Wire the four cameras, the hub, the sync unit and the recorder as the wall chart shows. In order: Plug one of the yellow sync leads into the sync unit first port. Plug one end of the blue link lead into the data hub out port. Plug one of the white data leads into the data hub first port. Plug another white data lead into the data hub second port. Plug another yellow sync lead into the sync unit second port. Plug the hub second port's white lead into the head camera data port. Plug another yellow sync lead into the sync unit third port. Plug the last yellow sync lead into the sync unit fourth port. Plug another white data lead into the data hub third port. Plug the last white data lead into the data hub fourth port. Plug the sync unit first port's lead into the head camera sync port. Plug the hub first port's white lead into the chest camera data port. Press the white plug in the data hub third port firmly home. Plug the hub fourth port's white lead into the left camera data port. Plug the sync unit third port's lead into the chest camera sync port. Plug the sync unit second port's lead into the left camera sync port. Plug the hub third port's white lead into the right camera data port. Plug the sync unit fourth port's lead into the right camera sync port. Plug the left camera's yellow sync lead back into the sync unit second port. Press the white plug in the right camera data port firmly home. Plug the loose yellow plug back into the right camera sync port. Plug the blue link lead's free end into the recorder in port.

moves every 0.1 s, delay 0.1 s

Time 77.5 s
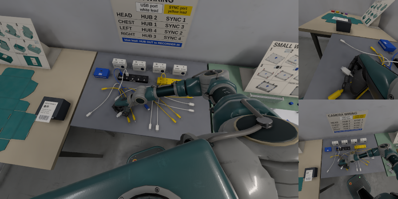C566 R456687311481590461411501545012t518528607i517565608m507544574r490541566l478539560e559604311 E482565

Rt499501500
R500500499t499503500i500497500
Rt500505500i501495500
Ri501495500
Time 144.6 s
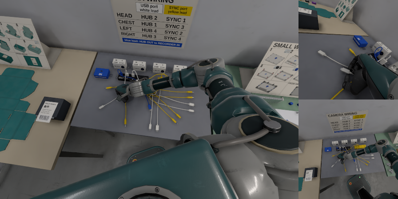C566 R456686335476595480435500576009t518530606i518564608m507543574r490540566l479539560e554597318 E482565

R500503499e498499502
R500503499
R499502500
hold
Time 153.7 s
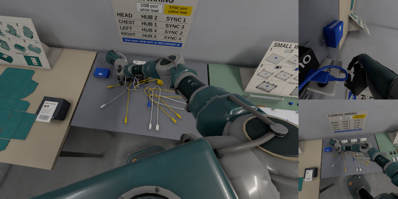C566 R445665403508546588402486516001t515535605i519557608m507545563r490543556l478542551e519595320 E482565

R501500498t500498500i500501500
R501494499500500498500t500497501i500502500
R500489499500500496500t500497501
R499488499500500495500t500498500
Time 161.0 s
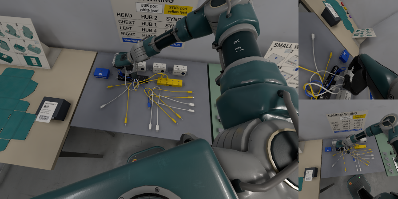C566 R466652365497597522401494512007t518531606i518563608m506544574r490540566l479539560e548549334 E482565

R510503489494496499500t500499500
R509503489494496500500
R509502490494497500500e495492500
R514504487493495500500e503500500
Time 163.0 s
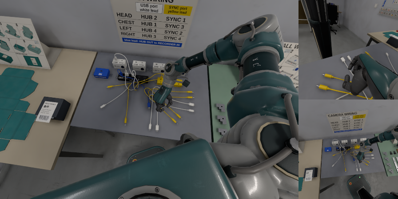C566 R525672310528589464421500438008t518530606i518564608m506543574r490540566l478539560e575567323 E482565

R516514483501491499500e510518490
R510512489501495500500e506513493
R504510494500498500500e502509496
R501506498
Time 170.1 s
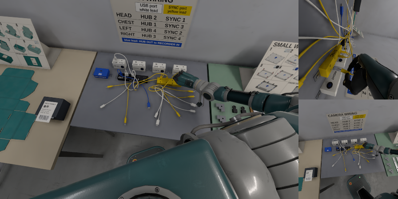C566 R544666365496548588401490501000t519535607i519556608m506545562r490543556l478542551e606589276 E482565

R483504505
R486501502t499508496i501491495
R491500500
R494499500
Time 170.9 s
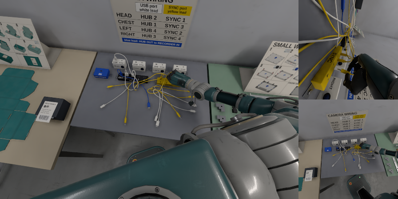C566 R536668368496547588401490501000t518535607i519556609m506545562r490543555l478542551e603594277 E482565

hold
R499500497501500500500
R499501497503500500500
R499504496504500500500
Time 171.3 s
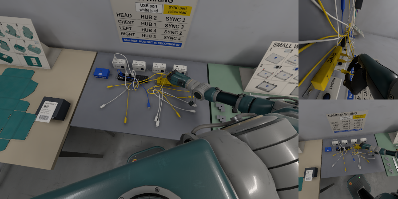C566 R536668367496546589401489501000t518535607i519556609m506545562r490543555l478542551e603595276 E482565

R499506496504500500500
R499507496
R499506498
R500506499
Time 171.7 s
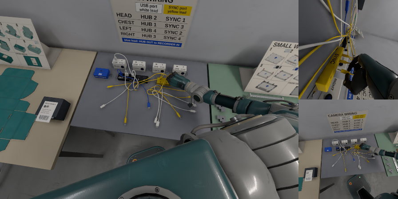C566 R536670366496542591401489501000t518535607i519556609m506545562r490543555l478542551e602597276 E482565

R500506498
R499506497
R499506497t501510495i502489494
R500506498500501499500t502512494i502488493
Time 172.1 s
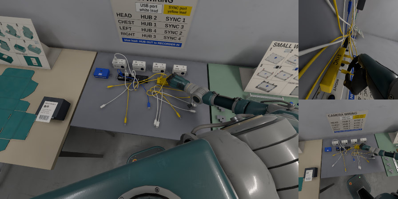C566 R536672366496542591401489501000t517535606i519556609m506545562r490543555l478542551e601598276 E482565

R500505498t502513492i502486491
Rt503515492i501485490
Rt503517490i502483488
hold
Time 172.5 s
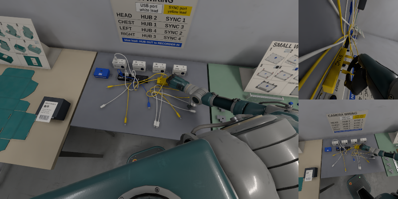C566 R536673366497542591401490501000t516536606i518556609m506545562r490543555l478542551e600599276 E482565

Rt504517490
hold
hold
R500500498t504515491i503484489m500500501r500499501l500499501
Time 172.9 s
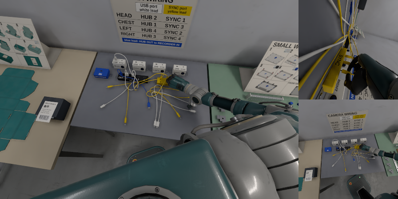C566 R536673366497542591401490501000t516536606i519556609m506545562r490543555l478542551e600599276 E482565

R500499498t502508495i501492494m500499505
R500498499t502499499i500502498m500498510r500496506l501497505
R499496499t501496500i499506499m500500508r500498509l501498508
R499494499500500499500t501495501m500500506
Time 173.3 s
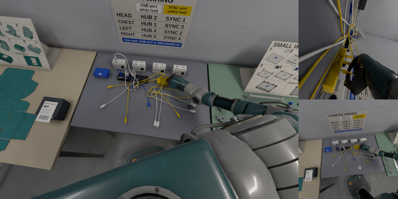C566 R536673366497542591401490501000t516536606i518557608m507544567r490541557l478541552e601599275 E482565

R499492500500499497500i499505500
R498491500499499496500t500499500i500501500r500500502
R498491500499500497500m500500501
hold
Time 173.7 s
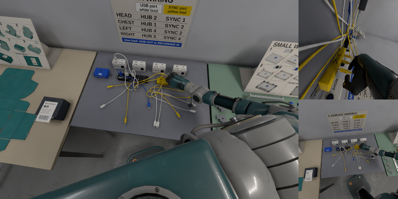C566 R536671366498543590400493501007t517531606i518563608m507544573r490540565l478539559e602597275 E482565

R499497499500500499500
R499499499
Rt500505500i500495500
R500500499
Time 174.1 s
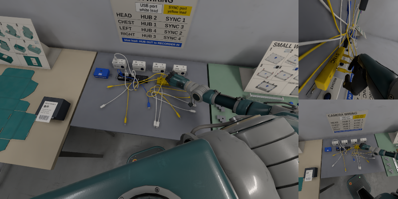C566 R536669367499543590400495501006t517532606i518562608m507544574r490540566l478539559e602597274 E482565

Ri500495500
Ri500495500
Ri501495500
Rt500501501i501495500
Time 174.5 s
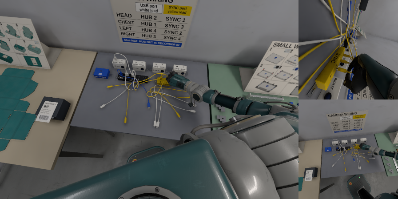C566 R536670367499543590400495501000t517537606i518557608m507544574r490540566l478539559e602597274 E482565

Rt500502501i500499500
Rt500500499i500498499
Rt501505497i501494496m500500498r500500498l500500499
Rt501508495i502490494m500500497r500500497l501500497
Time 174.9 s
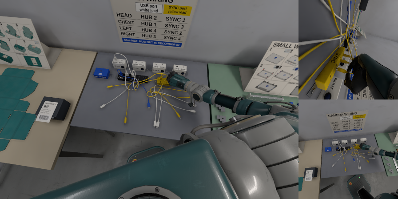C566 R536670367499543590400495501000t517537606i519554608m507544574r490540566l478539559e602597274 E482565

Rt501509495i502490494m500500497
Rm500500497r500500497
Rm500500497r500500497l501500498
Rt501507496i501492495m500500497l500500498
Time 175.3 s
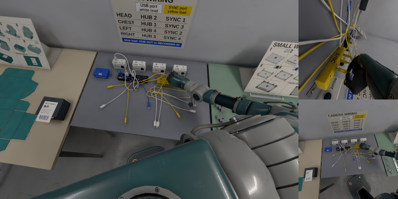C566 R536669367499543590400495501000t517538606i520553608m507544570r490540562l479539556e602597274 E482565

R499502498t500504498i500495497m500500497r500500497l500500498
R499504498t500503499i500495498m500500497l500500498
R499505498t501504498m500500497r500501497l500501498
R499507498t502505498i501494497m500500497l500501498
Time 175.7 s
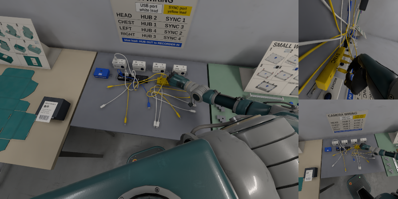C566 R536670367498543590400495501000t516537606i519553608m507544566r490540559l479540554e602598275 E482565

R499509498t502506497i501493496
R500510498t502507496i501492495m500501498r500501499l500501499
R500511497t503508496i502491495l500501499
R500511497t503509496r500501499
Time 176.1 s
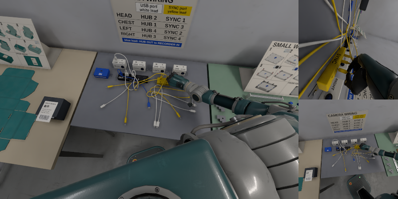C566 R536671368498542591400494501000t516538605i519553608m507545563r490541557l478541552e601598276 E482565

R500510497r500501499
hold
Ri502490494r499501499
hold
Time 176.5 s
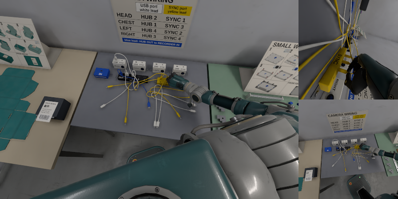C566 R536672367498542591400494501000t516538606i519553608m507545563r490543556l478542551e601599276 E482565

hold
Rt502507496i501492495m500500501r500500501
R501507497t502502499i500499497m500499505r500500503l501499503
R501505497t502495501i499507500m500499509r500498508l501498507
R500502497t502492502i499510500m500499506r500499506l500498505
R499498496t501491503i499509501
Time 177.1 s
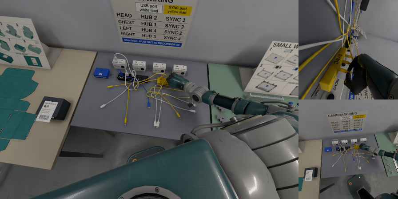C566 R537672367499544590400495501002t518534606i518559607m507544570r490541562l479540557e601598275 E482565

R498492496t500496501i499507501m499500502r500500502l500500502
R498485495t500499499i500501500m499500504r500500502
R499483491500500500500r500500502
R500483488498498500500m500500502l501500501
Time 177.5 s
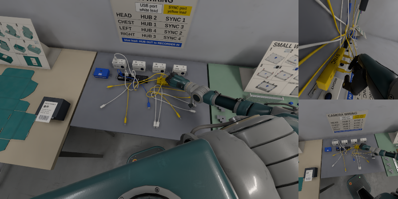C566 R536669365499544590400495501009t518530607i518564608m506543573r490541564l478539558e602597273 E482565

R500484487497496500500r500499501
R500486488494494500500
R501490489491491500500
R503492493489488499500
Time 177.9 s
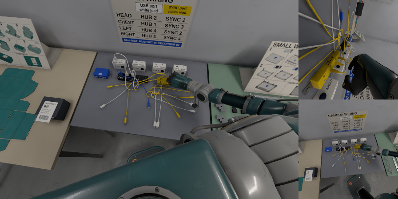C566 R536663360491551586400495493008t518530606i518564608m506543574r490540566l479539559e608586276 E482565

R505495495487487498500
R506496496486487497500
R506497496486486496500e498473522
R506498495486486495500e496482518
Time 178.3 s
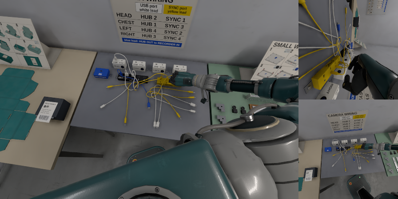C566 R538662358480564574403495478008t518530606i518564608m506543574r490540566l479539559e609573285 E482565

R506500495486486495500e495486516
R506500496486486494500
R506501496486486494500
R505502496487486493500
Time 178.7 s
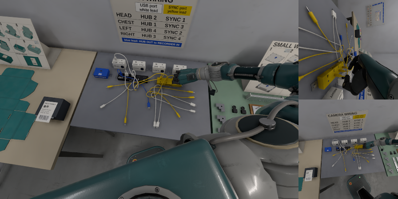C566 R541662356472580553409496458008t518530606i518564608m506543574r490540566l479539559e607566294 E482565

R505503496487486492500
R505503496488487491500
R505503496488487491500
R505503496488487491500
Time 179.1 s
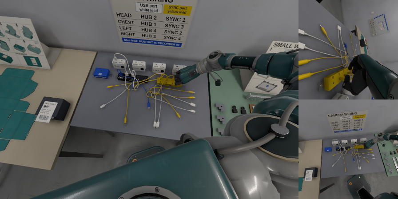C566 R544664354473589536417497444008t518530606i518564608m506543574r490540566l479539559e603566299 E482565

R504503496489486490500
R504503496490486490500
R504504496490487489500
R504504496491487489500
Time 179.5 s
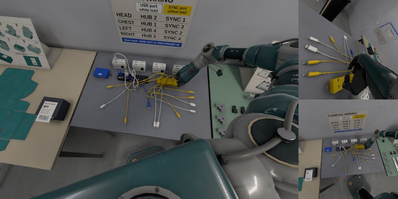C566 R546666352482597514431498428008t518530606i518564608m506543574r490540566l479539559e595567308 E482565

R504504495491487488500
R505503495492487488500
R505503495492486488500
R505503496493486487500
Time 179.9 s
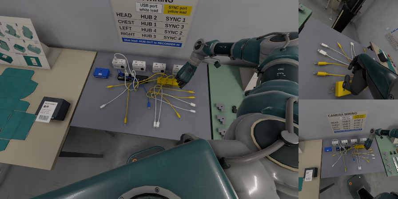C566 R549668350494600502444498417008t518530606i518564608m506543574r490540566l479539559e588568314 E482565

R504503496494487487500
R505503495494487486500e474502516
R505503495495487486500
R505503495495487486500
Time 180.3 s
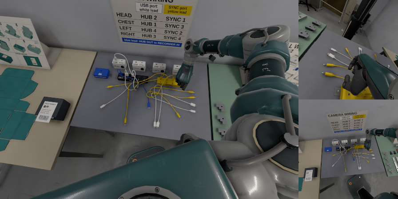C566 R553669348516598493463499407008t518530606i518564608m506543574r490540566l479539559e576569322 E482565

R505503495496487486500
R505504494497487486500
R505505495498487486500
R505508495498489488500
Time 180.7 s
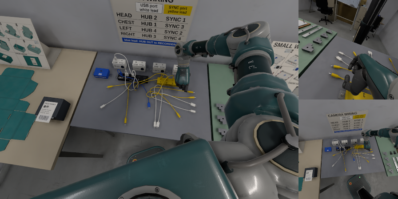C566 R556671347536593493480500402008t518530606i518564608m506543574r490540566l479539559e568571325 E482565

R504510496499491490500
R503512497499494493500e487515499
R502512498500496496500e491516498
R502510497
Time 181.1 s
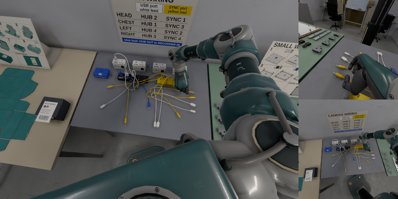C566 R558675346546589495490500401008t518530606i518564608m506543574r490540566l479539559e563574326 E482565

R501506498
R500503499500500500500
hold
hold
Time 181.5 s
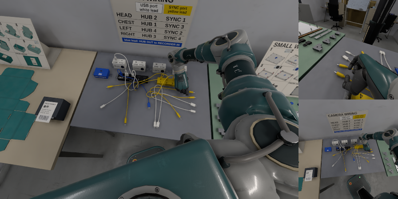C566 R559677346547588495491500400008t518530606i518564608m506543574r490540566l479539559e562577326 E482565

R499499498
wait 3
R503502500500502500500
R507505500500505499500
R510510500500506499500
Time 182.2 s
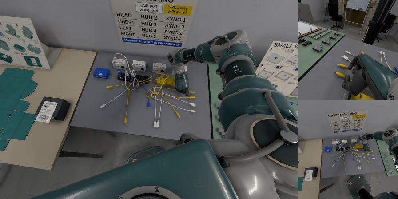C566 R559678346546588495489500401008t518530606i518564608m506543574r490540566l479539559e561579325 E482565

R511512500500506500500
R508513499500504500500
R504511499
R500509498
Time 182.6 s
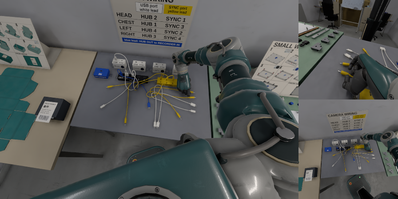C566 R563683346547588491482499402008t518530606i518564608m506543574r490540566l479539559e559584324 E482565

R499507499
R499505498
R500503499
hold
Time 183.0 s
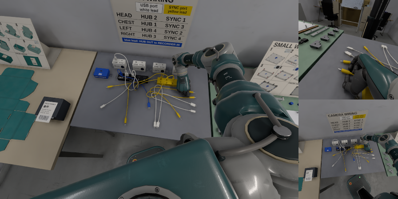C566 R563686346547588491482500402008t518530606i518564608m506543574r490540566l479539559e557587323 E482565

hold
hold
Rt500505500i500495500
hold
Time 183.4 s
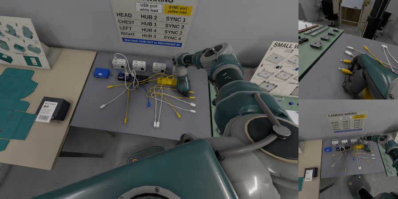C566 R563686347547588491482500402007t518531606i518563608m506543574r490540566l479539559e557587323 E482565

hold
Ri501495500
Rt499500500i500498500
Rt500499499i500498499
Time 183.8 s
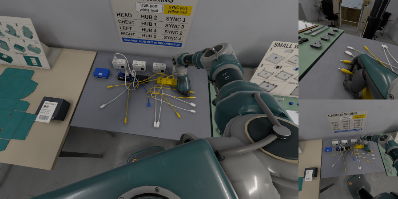C566 R563686347547588491482500402001t518535606i519558608m506543574r490540566l479539559e557587323 E482565

Rt500503498i500496497m500500497r500500497l500500498
Rt501504497i501495497
R499499498t500502499i500498499m500500497r500500497l501500497
Rt500502500i500498500m500500497r500500497
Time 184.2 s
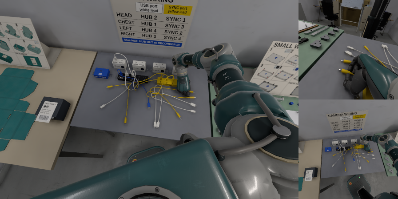C566 R563687347547588491482500402001t518535605i519557607m506543571r490540563l479539557e557587323 E482565

Rm500500497l501501498
Ri500497499m500500497r500500497l500500498
Rt500503499m500500497r500501498l500500498
R500498498t501506498i501495498r500501498l500501498
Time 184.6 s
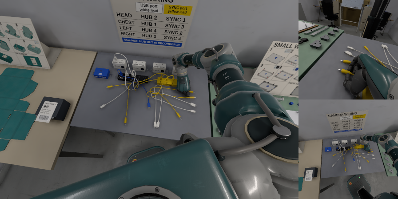C566 R563686347547588491482500402001t518534606i519557607m506544567r490540560l479540554e557587323 E482565

R499497498t501508497i501493497m500500497r500501498l500501498
R499493499m500501498r500501498
R498488499m500501498r500501498l500501498
R498484499501501501500m500501498
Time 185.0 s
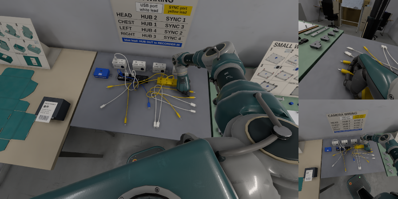C566 R563684347547588491482500402000t518535606i518557608m506544564r490541558l478541552e559584324 E482565

R497482499501502503500r500501499
R497481501501505505500r500501499
R497482501501507507500
R498483502502509510500
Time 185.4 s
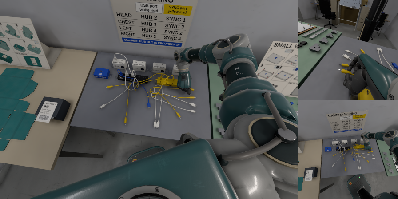C566 R562677347540591490476500403000t518535606i518557608m506545563r490542556l478542551e566578324 E482565

R499485502503511512500
R499487503504513514500t501508496i502492496
R499488502504513514500i501493496
R499488502505513514500
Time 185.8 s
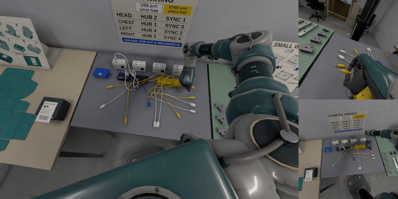C566 R561672349521597490460499408000t518536606i519557608m506545563r490543556l478542551e576573320 E482565

R499488502506513514500
R499490502507514514500
R499492502507514513500i501492496
R499493503508513513500
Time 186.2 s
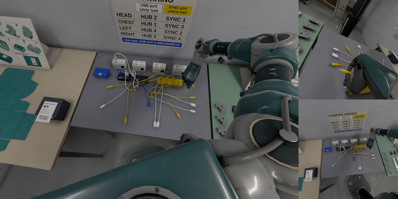C566 R559669350501600497443498418000t518536606i518557608m506545563r490543556l478542551e587570314 E482565

R499493503508513512500i501493496
R499494502509513512500
R499494502510513511500
R499495502510513511500i501492496
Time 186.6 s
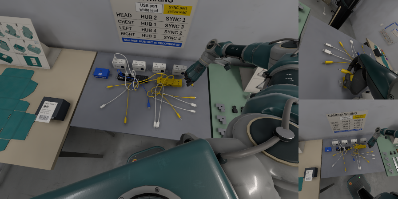C566 R558666353485598511429497429000t518536606i518557608m506545563r490543556l478542551e596568307 E482565

R499495502510514511500i501493496
R499495502511514510500i501492496
R499494502512514510500
R499494501512513509500t502510495i502490495
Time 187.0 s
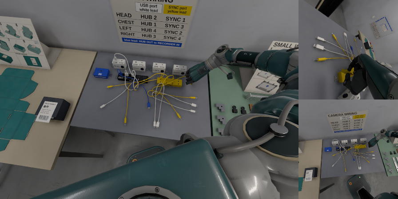C566 R558664355475592529417496444000t518536606i518556608m506545563r490543556l478542551e603567298 E482565

R498495501512513509500t502512494i503489494
R498495502512513508500t501511494i502490494r499501499
R498495502513514508500t501508496i500492495
R499496502514514507500i496492495
